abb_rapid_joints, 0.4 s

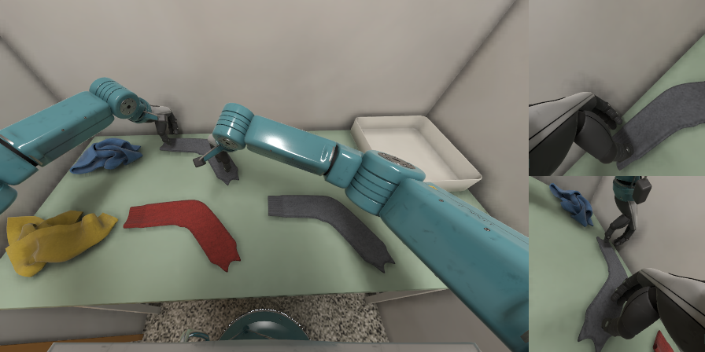R joints 78 -3 -74 76 37 -73 44, 561 122 840, 0 0 -100, 87 50 0, 33, tips 15 23 124, 21 71 125, 4 72 125. L joints 82 45 -71 74 57 -58 32, 681 313 842, 0 0 -100, -100 2 0, 38, tips 16 -20 124, 21 -73 126, 4 -74 125. Torso joints 218. Base. Head 0 52. Camera 181 0 1265, 62 0 -79, 0 -100 0
T_ROB_R: MoveAbsJ [78.0,-2.5,-73.6,76.1,36.8,-72.7,44.4], vmax, fine, tool0;
T_ROB_R: g_MoveTo 33.5;
T_ROB_R: Set_thumb [14.7,22.8,124.0];
T_ROB_R: Set_index [21.0,70.9,125.5];
T_ROB_R: Set_middle [4.2,71.6,124.8];
T_ROB_L: MoveAbsJ [81.6,44.6,-71.0,74.3,56.6,-57.6,31.6], vmax, fine, tool0;
T_ROB_L: g_MoveTo 38.4;
T_ROB_L: Set_thumb [15.5,-19.8,124.3];
T_ROB_L: Set_index [21.0,-72.9,125.6];
T_ROB_L: Set_middle [4.2,-73.6,125.1];
Set_torso [218.5];
Set_base [0.0,0.0,0.0];
Set_head [0.0,52.1];

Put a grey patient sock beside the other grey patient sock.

T_ROB_R: MoveAbsJ [79.9,-2.1,-78.8,74.8,39.0,-68.9,47.5], vmax, fine, tool0;
T_ROB_R: g_MoveTo 33.8;
T_ROB_R: Set_thumb [14.8,22.4,124.0];
T_ROB_R: Set_index [21.0,71.1,125.5];
T_ROB_R: Set_middle [4.2,71.8,124.9];
T_ROB_L: MoveAbsJ [80.3,44.1,-71.4,73.3,55.9,-55.8,31.8], vmax, fine, tool0;
T_ROB_L: g_MoveTo 38.9;
T_ROB_L: Set_thumb [15.6,-19.7,124.3];
T_ROB_L: Set_index [21.0,-73.1,125.7];
T_ROB_L: Set_middle [4.2,-73.2,124.9];
Set_base [-0.1,0.1,0.0];
